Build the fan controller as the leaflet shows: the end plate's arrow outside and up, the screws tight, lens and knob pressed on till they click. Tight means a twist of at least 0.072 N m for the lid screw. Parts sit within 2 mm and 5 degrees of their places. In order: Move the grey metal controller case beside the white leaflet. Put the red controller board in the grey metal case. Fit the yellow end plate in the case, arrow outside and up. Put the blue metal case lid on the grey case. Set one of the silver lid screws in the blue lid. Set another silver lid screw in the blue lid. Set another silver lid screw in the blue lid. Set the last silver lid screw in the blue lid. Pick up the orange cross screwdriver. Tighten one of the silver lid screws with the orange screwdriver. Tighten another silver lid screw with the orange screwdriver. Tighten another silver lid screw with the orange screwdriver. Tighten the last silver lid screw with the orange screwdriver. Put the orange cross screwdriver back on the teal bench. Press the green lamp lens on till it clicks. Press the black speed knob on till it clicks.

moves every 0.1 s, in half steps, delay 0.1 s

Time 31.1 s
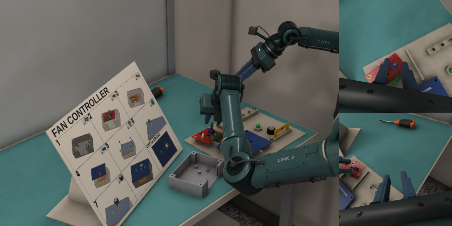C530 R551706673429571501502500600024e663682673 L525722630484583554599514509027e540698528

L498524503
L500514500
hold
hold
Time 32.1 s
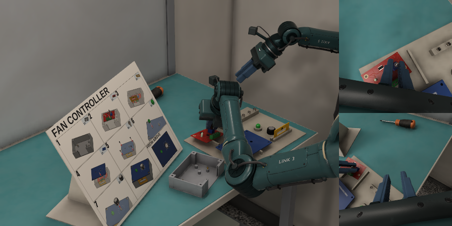C530 R551705673429571501501500600024e663682673 L525726631483582554599514509009e541700529

hold
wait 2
L500482500
L500462500
R500500500 L499444502e493480512
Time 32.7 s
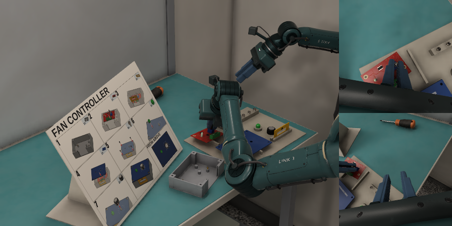C530 R551706673429571501501500600024e663682673 L525725631483582554599514510008e541699529

L498438499e493478512
L495444481
L490456458502498497500
L481470431505496494500
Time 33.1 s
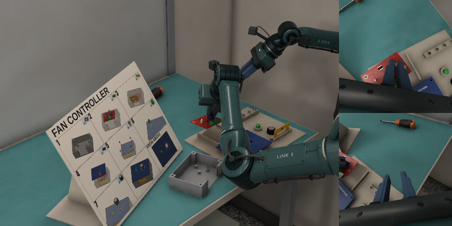C530 R551706673429571501501500600024e663682673 L524712629483582554599514509008e538695529

L475484409506498492500
L473494399508498493500
L473500396509496492500
L473506396507496491500e504528398
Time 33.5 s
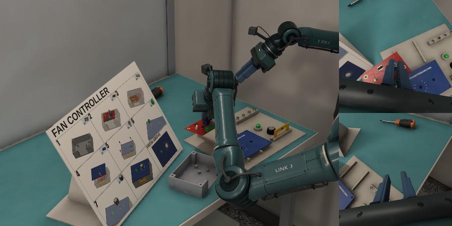C530 R551706673429571501501500600024e663682673 L520707610486580558599509512008e534698512

L471512398506498492500e511526399
L473520402506498492500
L478528416506498492500
L487534449
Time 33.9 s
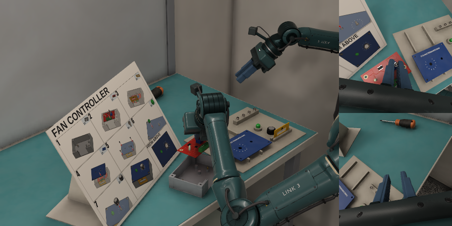C530 R551706673429571501501500600024e663682673 L514710588489577563599502515008e536703489

L495536481
L498522496
L500508500
hold
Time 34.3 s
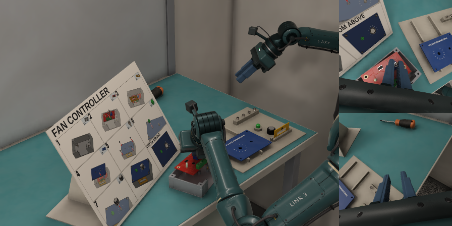C530 R551706673429571501501500600024e663682673 L512716581490576564599500515008e539706481

hold
L505502494500488500500
L512508489500480500500
R500500500 L510522490500486500500
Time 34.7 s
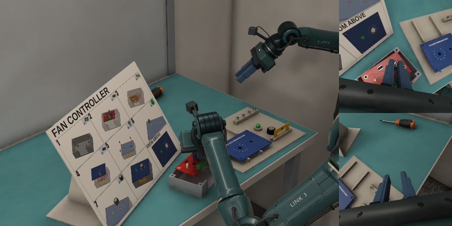C530 R551706673429571501501500600024e663682673 L512717580488577563598500519008e540706480

L502534497
L500534500
L500524500
L500516500
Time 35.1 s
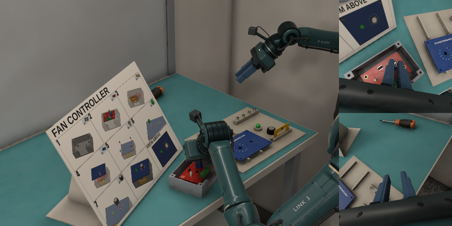C530 R550706673429571501501500600024e663682673 L514723579484577562597500525008e543709478

L500512500
L502512501
hold
hold
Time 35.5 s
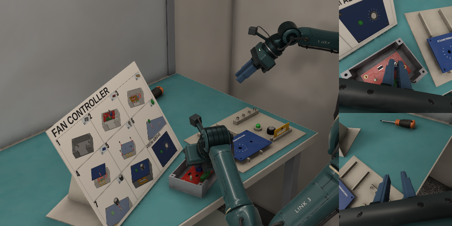C530 R551706673429571501501500600024e663682673 L513725579484576562597500525007e544710477

L502504501500500500515
hold
hold
hold
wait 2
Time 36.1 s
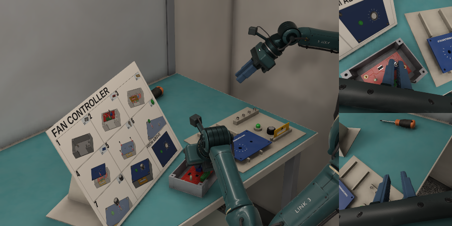C530 R551706673429571501501500600024e663682673 L513725579483576563597500525011e544710477

hold
hold
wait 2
L500478500
L502456501500500500496
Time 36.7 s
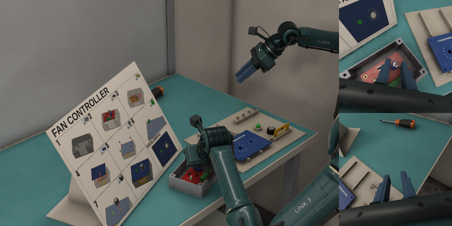C530 R551706673429571501501500600024e663682673 L514726579484576562597500525022e544710478

L511446509500506500500
L528448522500516500500
L556458542500530500500
L582470560500542500500
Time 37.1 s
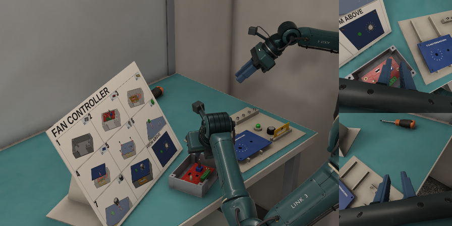C530 R551706673429571501501500600024e663682673 L517715581487576563598500520018e540707481

L596480569500550500500
L601486573500554500500e495500580
L603492572501554498500e500500587
L603496572501554498500e504496588
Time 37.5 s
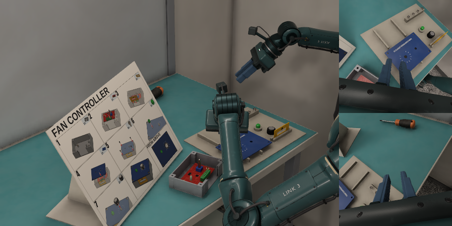C530 R551706673429571501502500600024e663682673 L537710596510577563599500483018e537705496

L603504569500554500500e509494589
L602512568500554500500e516494589
L597518565500550500500
L588520560503546500500
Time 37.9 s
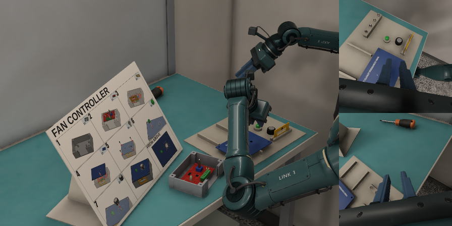C530 R551706673429571501502500600024e663683673 L560711612536577553583500444018e539704516

L562524544503528500500
L534526527500512500500
L514516511
hold
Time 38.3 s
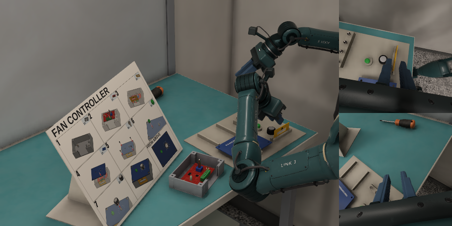C530 R551706673429571501502500600024e663682673 L574717622547577543568500426018e544703529

hold
hold
hold
L508508509500498500500
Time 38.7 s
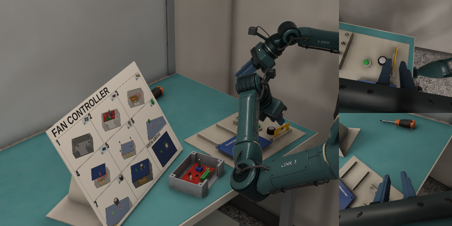C530 R551706673429571501501500600024e663682673 L575717623547577543568500426018e544704529

L519516518
L522524520500498500500
L518528517
L509528507
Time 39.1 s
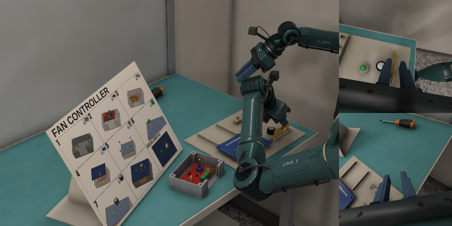C530 R551706673429571501502500600024e663682673 L579722626546577544569500427018e546704532

L503522502
L500514500
hold
hold
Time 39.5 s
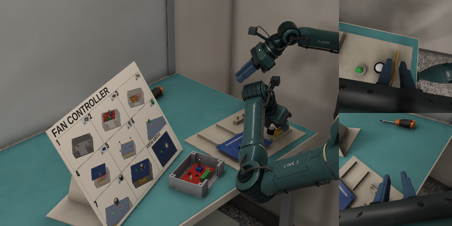C530 R551706673429571501501500600024e663682673 L579726627546577544569500427018e548706531

hold
L500498500500500500482
hold
hold
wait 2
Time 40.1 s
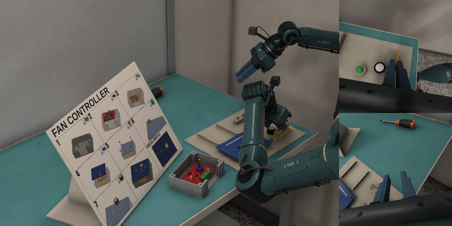C530 R551706673429571501501500600024e663682673 L579725627546577544569500427002e548706531

hold
hold
hold
L499482502
L499462502
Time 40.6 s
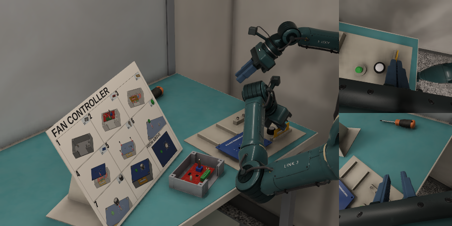C530 R551706673429571501501500600024e663682673 L579725627546577544569500428001e548706531

L499446502e494482513
L500440500
L501444498
L501458498
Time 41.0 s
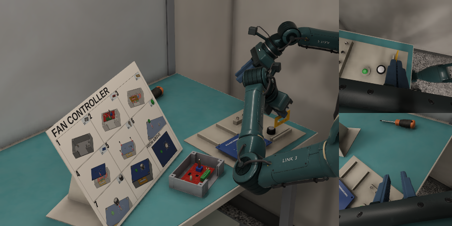C530 R551706673429571501501500600024e663682673 L579713627546577544569500427001e546702534

L500478500
hold
L500500500
hold
L497500498
L486496486500498500500
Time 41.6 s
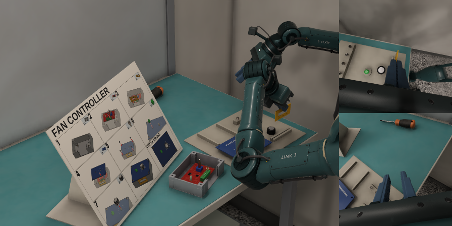C530 R551706673429571501501500600024e663682673 L579709627546577544569500427001e545699536

L470492471500494500500
L447486448500492500500
L431482430500490500500e471510431
L424484422500488500500
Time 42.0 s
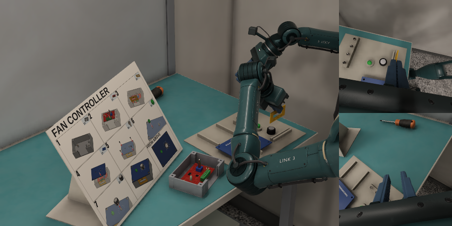C530 R551706673429571501501500600024e663682673 L572707620545577546572500430001e541700529

L421488419500488500500
L418492417498488499500
L416498415498486499500
L418504414500486500500
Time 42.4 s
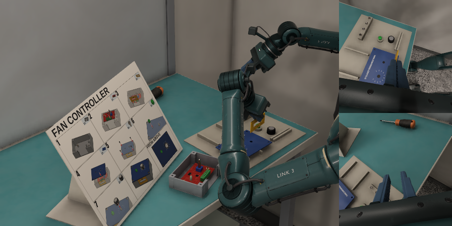C530 R551706673429571501501500600024e663682673 L555704602540577550578500437001e535701510

L419508415500488500500e499504418
L420512418498488499500
L421518419498488499500
L424524422499488502500
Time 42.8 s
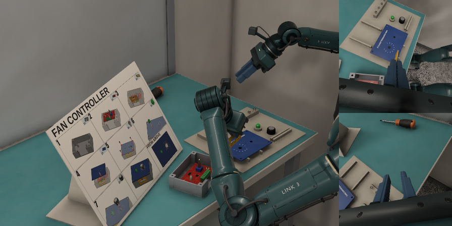C530 R551706673429571501501500600024e663682673 L537705583535576554584500446001e534702491

L432530431499490502500
L458536459500494500500
L486538486
L498524499
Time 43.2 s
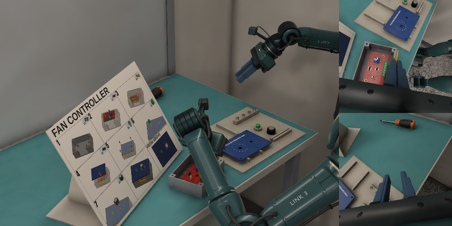C530 R551706673429571501501500600024e663682673 L523711568531577557588500452001e537701477

hold
L500502500
hold
hold
L503504500495500503500
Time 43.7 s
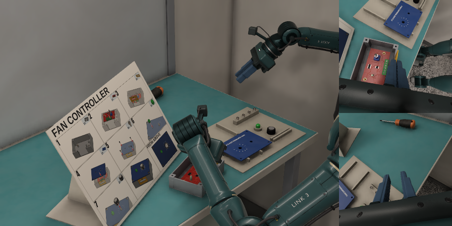C530 R551706673429571501501500600024e663682673 L523714568530577556588500452001e538702476

L503508500491500505500
L502508501
L502506501497500500500
L500506500
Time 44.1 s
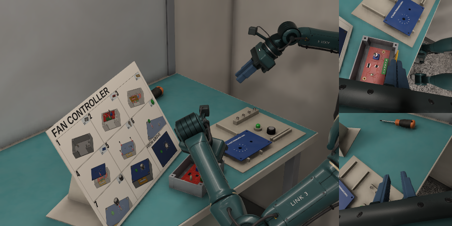C530 R551706673429571501501500600024e663682673 L523716568529580553588500452001e538702477

L499504502
hold
L497500500
L496500502
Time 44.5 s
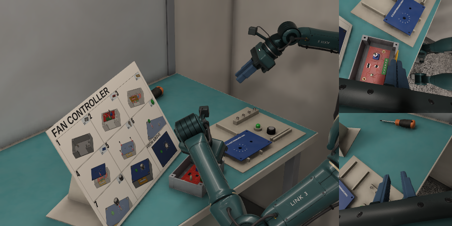C530 R551706673429571501501500600024e663682673 L523717568529580553588500452001e537702477

L498500503
L500500503
L500502503503498500500
L500502503504500498500
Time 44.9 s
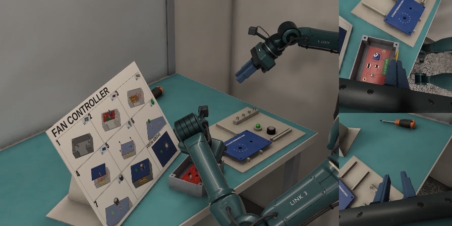C530 R551706673429571501501500600024e663682673 L523717569529580552588500452001e537702478

L500502500505500497500
L500504500
L503504500504500498500
L504506498504500498500
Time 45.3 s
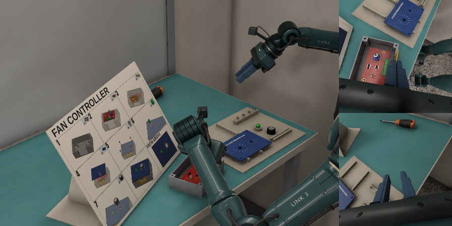C530 R551706673429571501501500600024e663682673 L523716569530578555588500452001e538702477

L504508498
L501512498
L501514498
hold
